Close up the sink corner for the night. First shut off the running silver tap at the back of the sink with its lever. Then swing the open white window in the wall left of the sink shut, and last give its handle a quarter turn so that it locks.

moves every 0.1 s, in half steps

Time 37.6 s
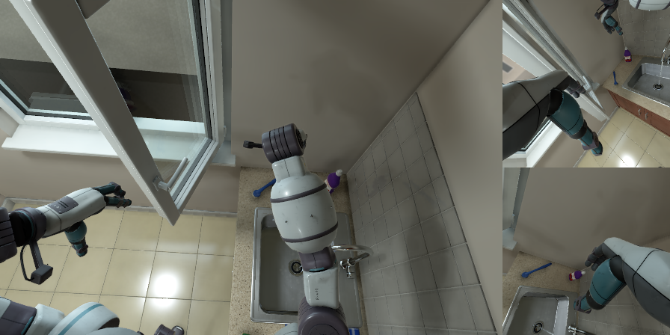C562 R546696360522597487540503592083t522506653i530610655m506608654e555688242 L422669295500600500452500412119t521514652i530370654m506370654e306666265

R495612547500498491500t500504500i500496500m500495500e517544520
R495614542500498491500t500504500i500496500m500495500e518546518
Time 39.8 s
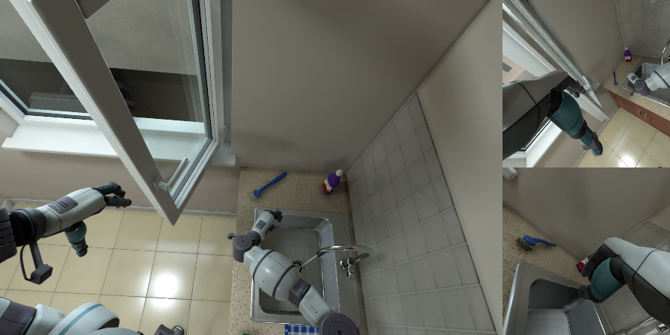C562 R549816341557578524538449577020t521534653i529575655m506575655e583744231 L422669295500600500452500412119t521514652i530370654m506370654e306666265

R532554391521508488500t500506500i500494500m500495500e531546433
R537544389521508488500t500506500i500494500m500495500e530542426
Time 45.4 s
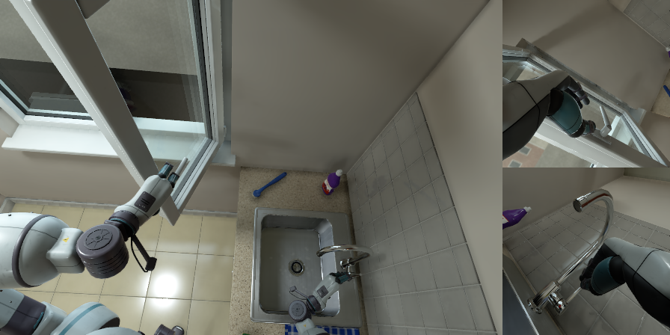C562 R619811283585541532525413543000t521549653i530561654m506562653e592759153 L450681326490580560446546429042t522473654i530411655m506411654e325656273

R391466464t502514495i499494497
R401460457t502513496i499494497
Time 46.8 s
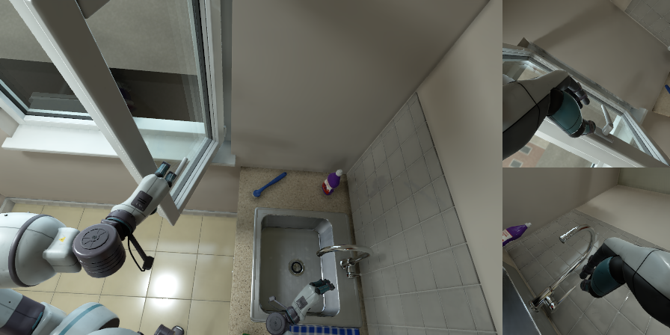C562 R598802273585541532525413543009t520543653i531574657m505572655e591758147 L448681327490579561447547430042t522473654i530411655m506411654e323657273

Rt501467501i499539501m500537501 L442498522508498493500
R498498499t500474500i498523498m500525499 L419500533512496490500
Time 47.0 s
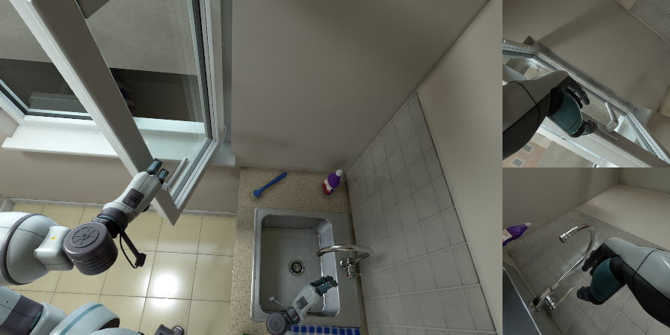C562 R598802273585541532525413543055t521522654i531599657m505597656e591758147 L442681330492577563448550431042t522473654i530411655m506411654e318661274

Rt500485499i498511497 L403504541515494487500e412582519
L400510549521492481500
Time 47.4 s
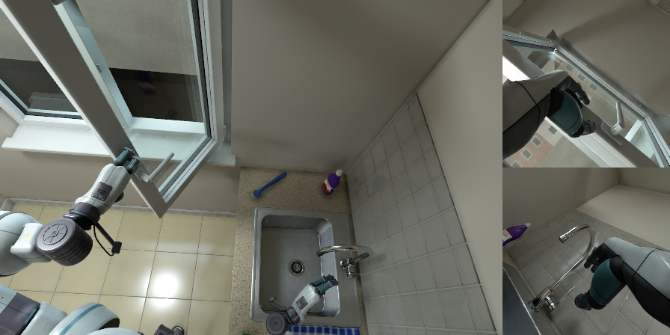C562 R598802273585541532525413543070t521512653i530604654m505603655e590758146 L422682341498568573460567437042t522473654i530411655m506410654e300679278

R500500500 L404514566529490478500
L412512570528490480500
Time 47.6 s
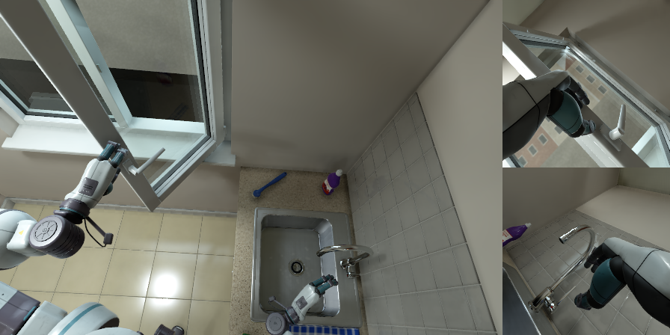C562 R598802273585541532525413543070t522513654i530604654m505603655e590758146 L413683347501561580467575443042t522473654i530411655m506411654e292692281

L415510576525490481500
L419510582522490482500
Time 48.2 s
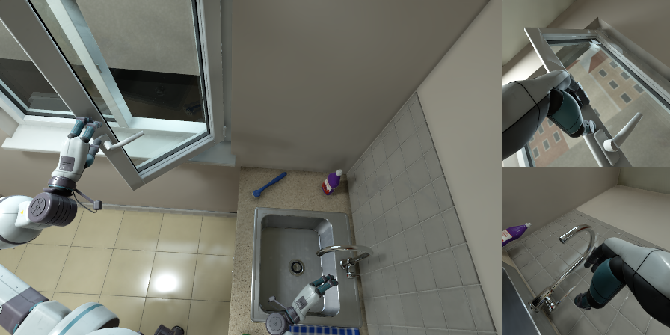C562 R598802273585541532525413543070t522513654i530604654m505603655e590758146 L390684374503542591486590459042t522473654i530411655m506411654e281733291

L438506601515494487500
L442506603514494489500
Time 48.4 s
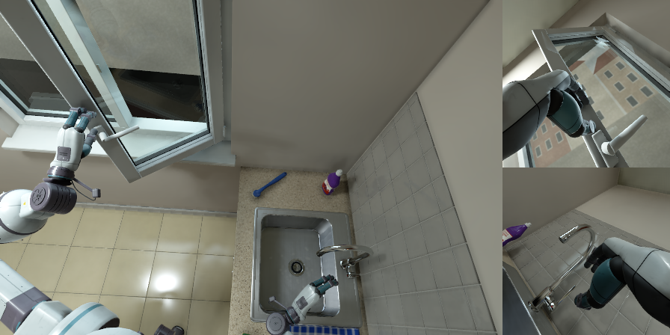C562 R598802273585541532525413543070t522513654i530604654m505603655e590758146 L384684383504537593490593463042t522473654i530411655m506411654e281743293

L445506607513496491500m500499501
L450504609513498491500
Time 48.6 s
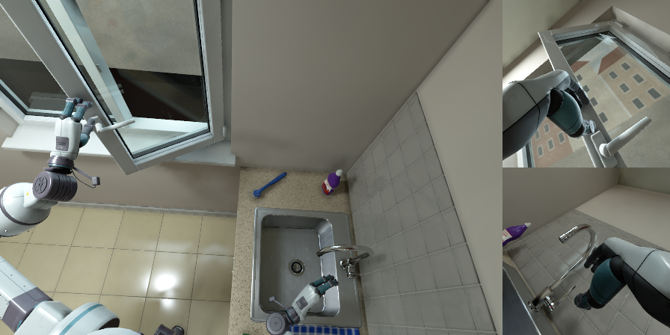C562 R598802273585541532525413543070t522513654i530604654m505603655e590758146 L378685394504533594493594467042t522473654i530411655m506411654e281748294

L455504614511498492500
L460504616508498493500
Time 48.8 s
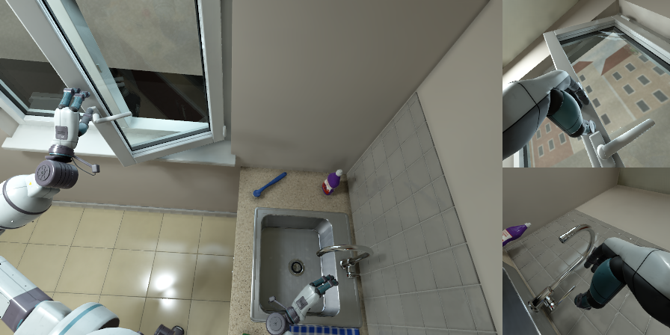C562 R598802273585541532525413543070t522513654i530604654m505603655e590758146 L374685405504530595496596471042t522473654i530411655m506411654e281748294

L464502616507498495500
L470502615507498495500
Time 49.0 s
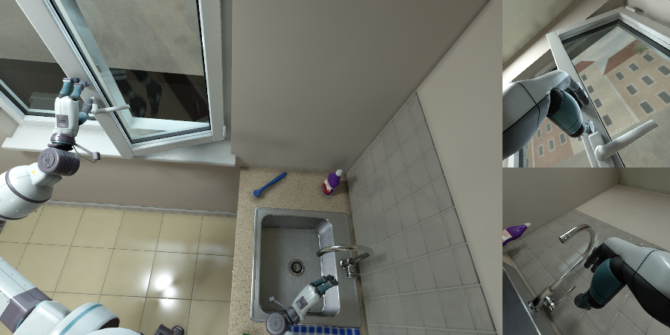C562 R598802273585541532525413543070t522513654i530604654m505603655e590758146 L371685416504527596498596473042t522473654i530411655m506411655e281743294

L474502615e518426513
L481502609504500497500
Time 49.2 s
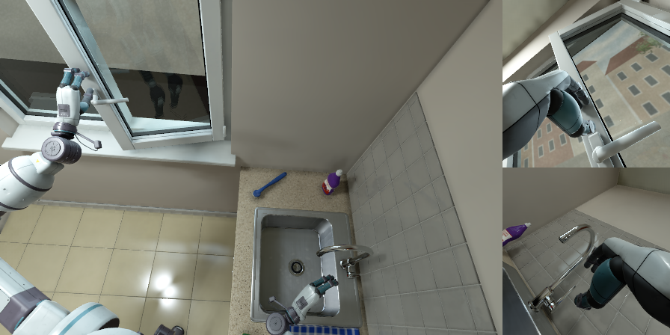C562 R598802273585541532525413543070t522513654i530604654m505603655e590758146 L368685428504526597499597474042t522473654i530411655m506411654e283736295

L487502603
L491502589500502500500
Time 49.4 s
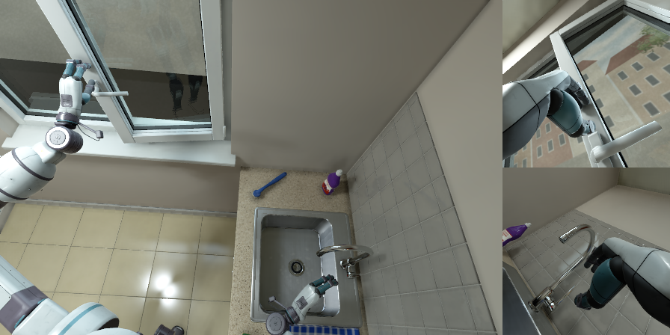C562 R598802273585541532525413543070t522513654i530604654m505603655e590758146 L367685438504525597500597475042t522473654i530411655m506411655e286728297

L496500576
L497498559500502500500
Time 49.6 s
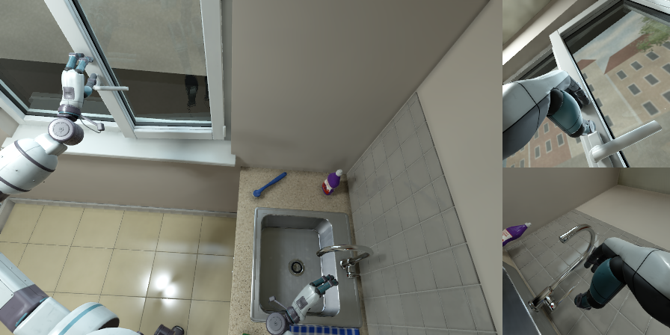C562 R598802273585541532525413543070t522513654i530604654m505603655e590758146 L367685445505526597499597474042t522473654i530411655m506410655e289723300

L499498547
L499498538
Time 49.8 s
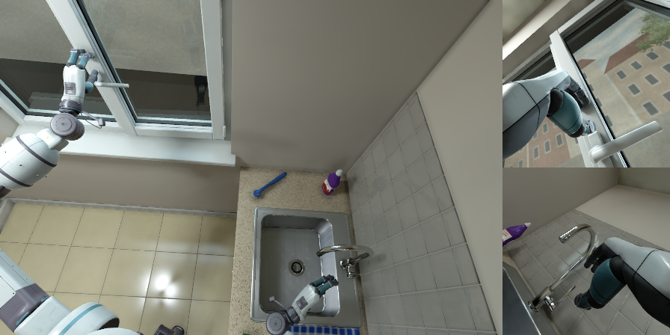C562 R598802273585541532525413543070t522513654i530604654m505603655e590758146 L367685449505526597499597474042t522473654i530411655m506410655e292720302

L501498530499500502500
L500500522
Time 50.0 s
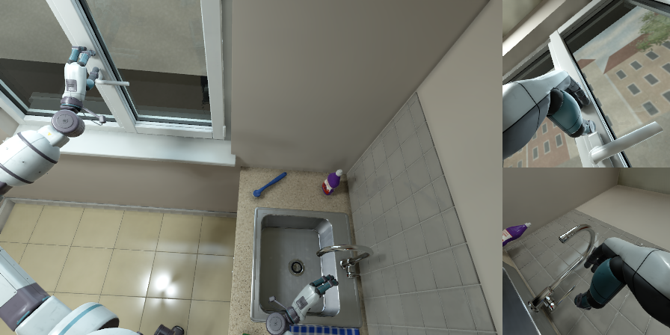C562 R598802273585541532525413543070t522513654i530604654m505603655e590758146 L367685452505526596499597474042t522473654i530412654m506410655e294718303

L499500515
hold
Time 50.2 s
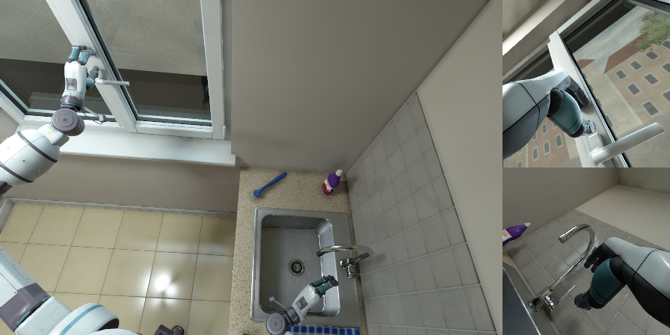C562 R598802272585541532525413543070t522513654i530604654m505603655e590758146 L367684453505526597498597474041t522473654i530413654m506411655e294717304

hold
Li500496501
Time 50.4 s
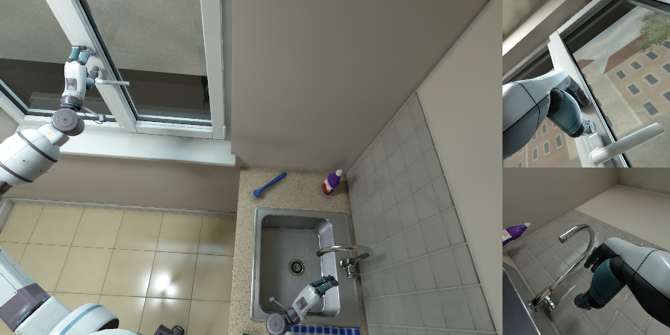C562 R598802272585541532525413543070t522513654i530604654m505603655e590758146 L367684453505525597498597475041t522473654i530414654m506411654e295717304

Lm500499500
L500504509i500495501
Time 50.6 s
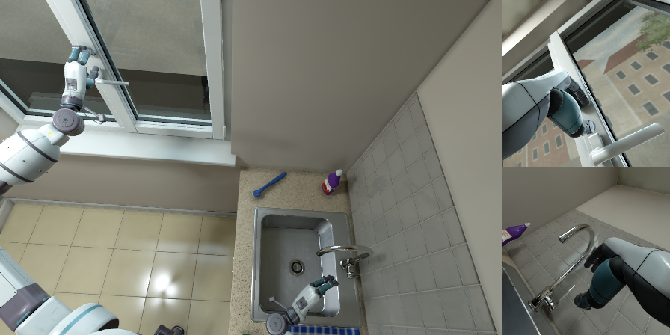C562 R598802272585541532525413543070t522513654i530604654m505603655e590758146 L367684453505525597498597475041t522473654i530413654m506411654e295717304

L500504509498500499500
R500500504 Li501494501
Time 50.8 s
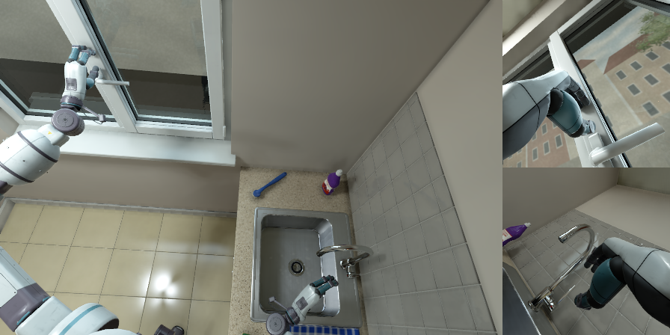C562 R598802272585541532525413543070t522513654i530604654m505603655e590758146 L367684453506525597499597475041t522473654i530413654m506411654e295717304

R499502506 Li501493501
hold
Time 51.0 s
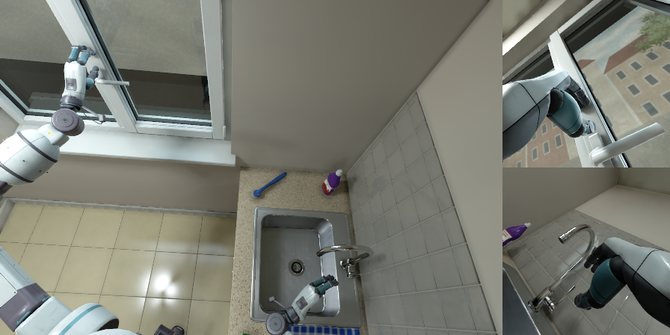C562 R598802273585541532525413543070t522513654i530604654m505603655e591758147 L367684453506525597499597475041t522473654i530413654m506411654e294717304

R500502504 Li500493501
Li500492502
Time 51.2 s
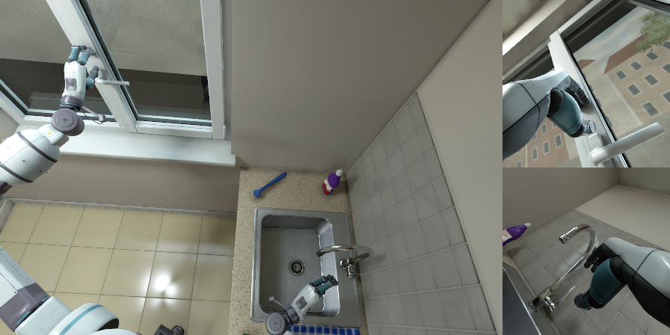C562 R598802273585541532525413543070t522513654i530604654m505603655e591758147 L367684453506525597499597475041t522473654i530413654m506411654e294717304

hold
Li500491502
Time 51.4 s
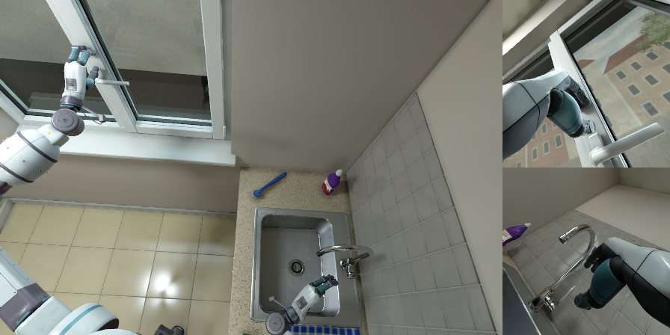C562 R598802273585541532525413543070t522513654i530604654m505603655e591758147 L367684452506525597499597475041t522473654i530413654m506411654e294717304

L501504503t500496500i500499501m500503500
L501504489500500500500t500495499i500501500m500501500
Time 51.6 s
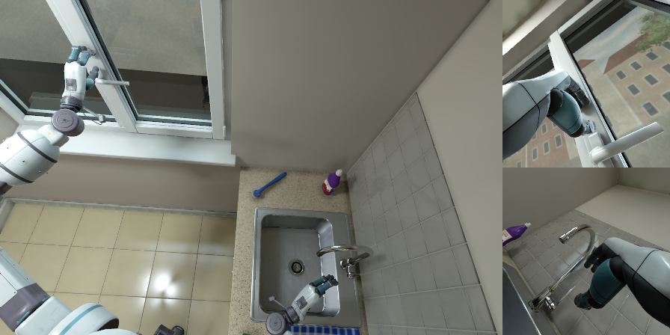C562 R598802273585541532525413543070t522513654i530604654m505603655e591758147 L367685452506525597499597475039t522472654i530412655m506412654e294717303

L506510465504500500500t500491498i500505499m500503499
L515520434513500500500t500499500i500502500m500502500
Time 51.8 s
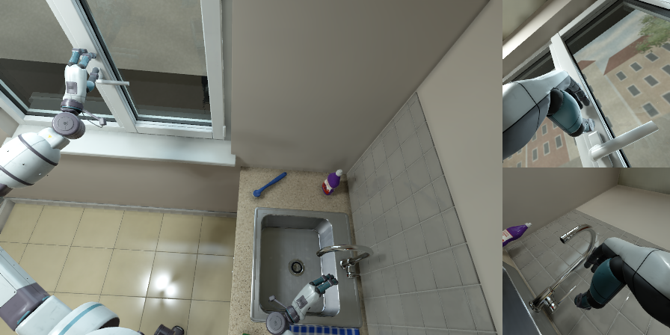C562 R598802273585541532525414544070t522513654i530604654m505603655e591758147 L368686449506524597499597476033t522467653i530415654m506413654e292720302

L529534419521500499500
L546548425523500498500
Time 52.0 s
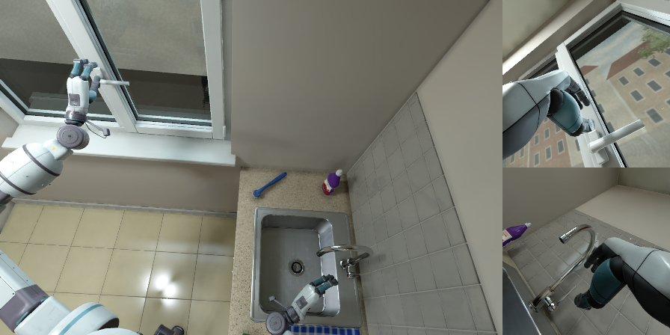C562 R598802273585541532525413543070t522513654i530604654m505603655e591758147 L371689440506516599499599484035t522469653i530414655m506414654e289727301

L563564449523500498500
R503502504 L574572477525500499500
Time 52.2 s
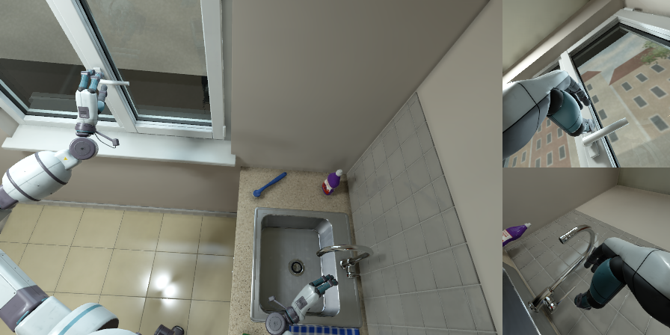C562 R597802273585541532525413543070t522513654i530604654m505603655e591758147 L377695435506508600500600492035t522470654i530414655m506414654e289730301

L573568505521500499500
L563556531513500500500
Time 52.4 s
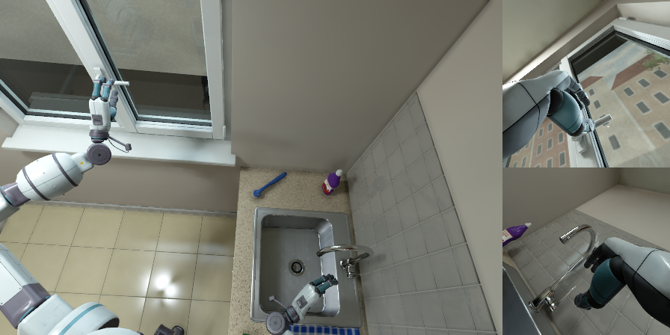C562 R598802273585541532525414544070t522513654i530604654m505603655e591758147 L384702437505501600500600499035t522470654i530414655m506414654e292727305

L544536542
L525522544
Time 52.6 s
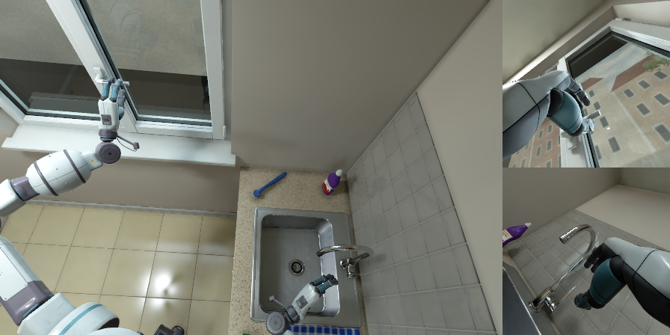C562 R598802273585541532525414543070t522513654i530604654m505603655e591758147 L388705441505500600500600500035t522470654i530414655m506414654e298723310

L512508535
R498500499 L504504524
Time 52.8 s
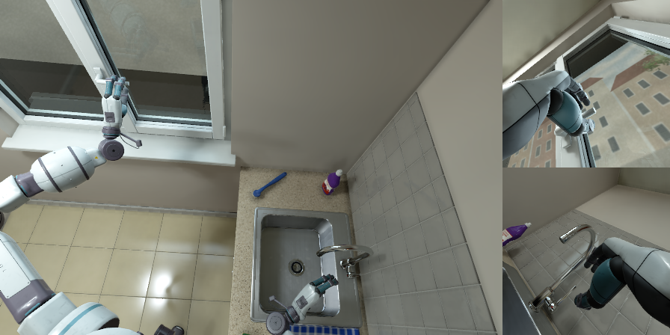C562 R598802273585541532525413543070t522513654i530604654m505603655e591758147 L389705445505500600500600500035t522470654i530414655m506414654e301720313

L499500511
hold
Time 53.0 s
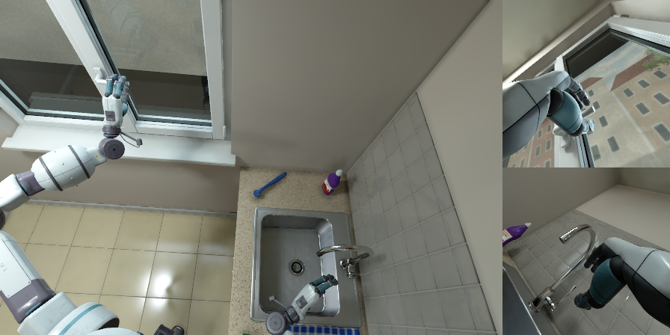C562 R598802273585541532525413543070t522513654i530604654m505603655e591758147 L389706446505500600500600500035t522470654i530414655m506414654e302720313

hold
L500500500
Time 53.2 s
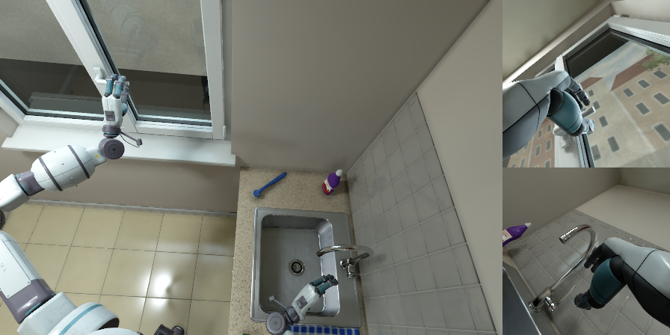C562 R598802273585541532525413543070t522513654i530604654m505603655e591758147 L389706446505500600500600500035t522470654i530414655m506414654e302720313

hold
hold
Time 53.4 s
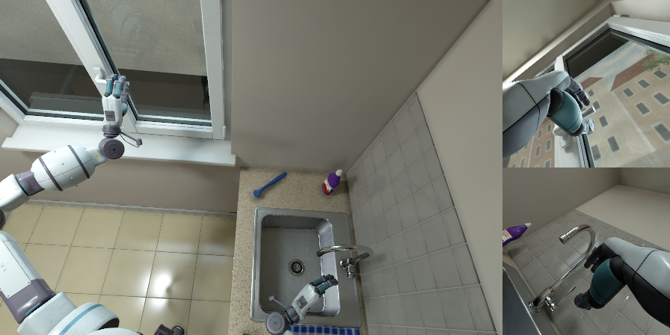C562 R598802273585541532525413543070t522513654i530604654m505603655e591758147 L389706446505500600500600500035t522470654i530414655m506414654e302720313

hold
L498500499
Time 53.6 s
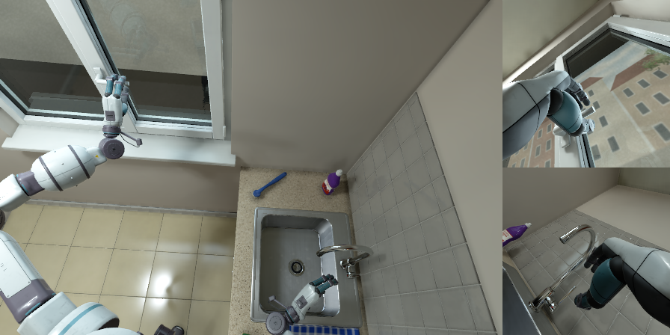C562 R598802273585541532525413543070t522513654i530604654m505603655e591758147 L389706446505500600500600500035t522470654i530414655m506414654e302720313

L496498498
hold
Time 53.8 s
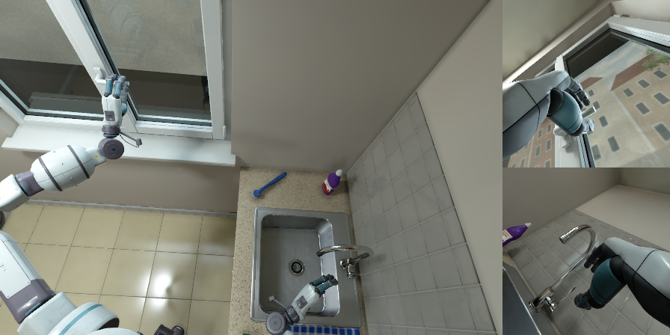C562 R598802273585541532525413543070t522513654i530604654m505603655e591758147 L388705445505500600500600500035t522470654i530414655m506414654e302720313

hold
hold
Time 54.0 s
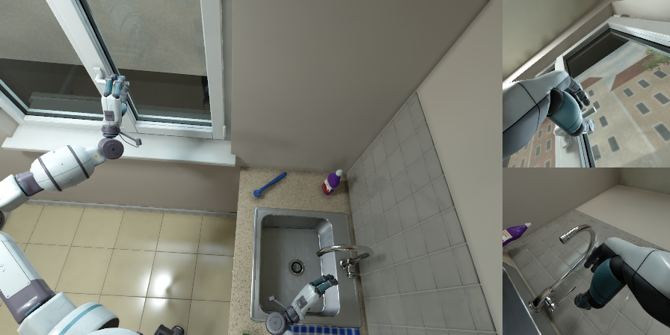C562 R598802273585541532525413543070t522513654i530604654m505603655e591758147 L388705445505500600500600500035t522470654i530414655m506414654e302720313

L493500501
L488500501t500498500i500504500m500502500
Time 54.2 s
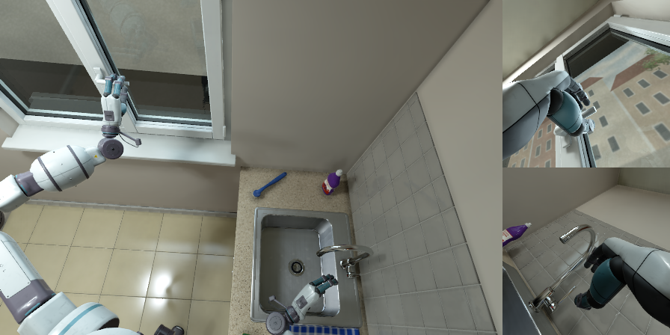C562 R598802273585541532525413543070t522513654i530604654m505603655e591758147 L388705446505500600500600500035t522470654i530414655m506414654e302720313

L488498501t500495500i500507500m500505500
Lt500495500i500507500
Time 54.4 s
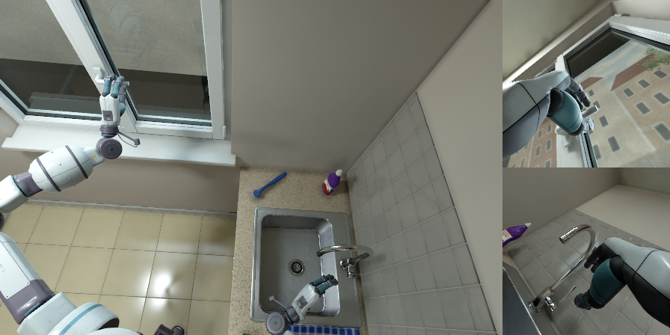C562 R598802273585541532525413543070t522513654i530604654m505603655e591758147 L387705446505500600500600500028t522467654i530419655m506417654e301721312

Lt500495500i500507500m500505500
Lt500495500i500507499m500505500
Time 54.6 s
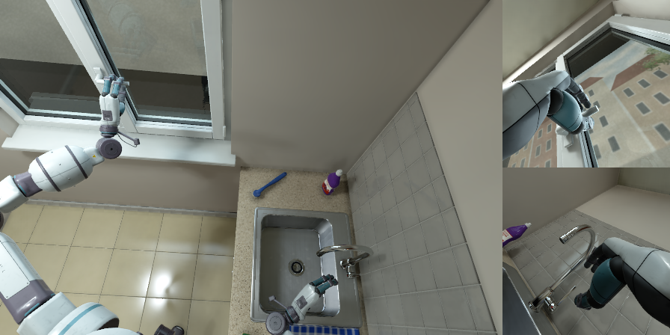C562 R598802273585541532525413543070t522513654i530604654m505603655e591758147 L387705446505500600500600500022t522464654i530423655m506420654e301721312

Lt500495500i500507499m500505500
Lt500495500i500507500m500505500
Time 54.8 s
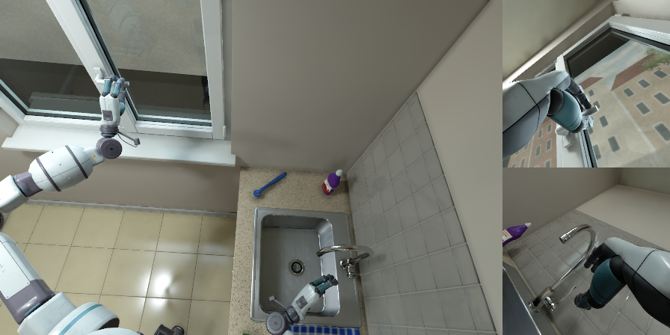C562 R598802273585541532525413543070t522513654i530604654m505603655e591758147 L387705446505500600500600500016t522461654i530426655m506423654e301721312

Lt499495500i500501500m500505500
Lt499500500m500505500
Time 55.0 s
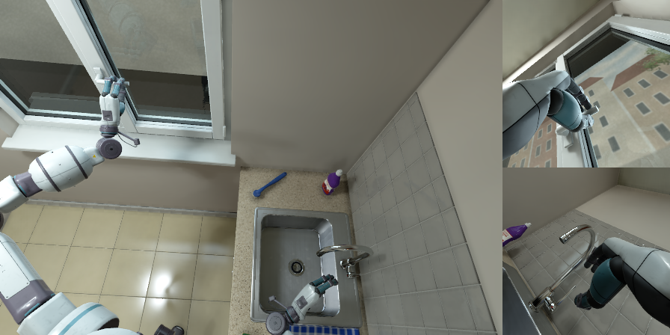C562 R598802273585541532525413543070t522513654i530604654m505603655e591758147 L387705445505500600500600500014t522461654i530426655m506426655e301721312

Li500499499m500505500
Lt500492498i500507498m500501499
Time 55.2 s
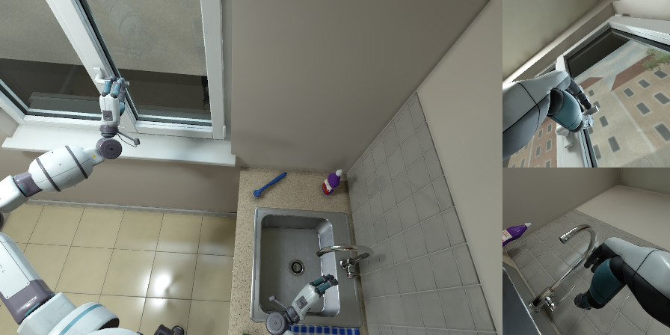C562 R598802273585541532525413543070t522513654i530604654m505603655e591758147 L387705445505500600500600500015t521462654i530426655m506427655e301721312

Lt501481494i499513496m500504497
Lt503471490i499519494m500507496
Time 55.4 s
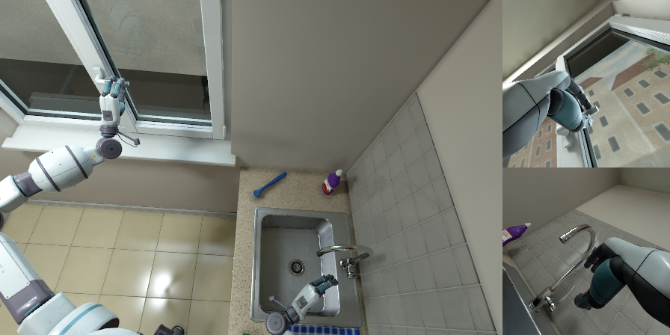C562 R598802273585541532525413543070t522513654i530604654m505603655e591758147 L387705445505500600500600500012t522459653i530428655m506427654e301721312

Lt503469489i499520493m500509496
L500502500t503471489
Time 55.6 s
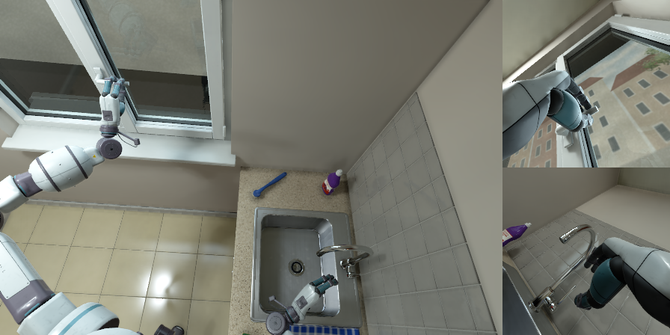C562 R598802273585541532525413543070t522513654i530604654m505603655e591758147 L387705445505500600500600500011t521459653i529428655m505427654e301721312

L498508504501500503500t503471489i500520492
L498516508500500509500
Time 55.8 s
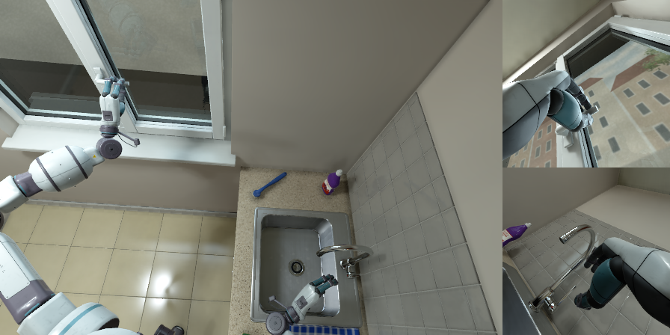C562 R598802273585541532525413543070t522513654i530604654m505603655e591758147 L387705445506499600499600501010t522458653i530427655m505427654e301721312

L496532513499500520500
L493550519499500529500
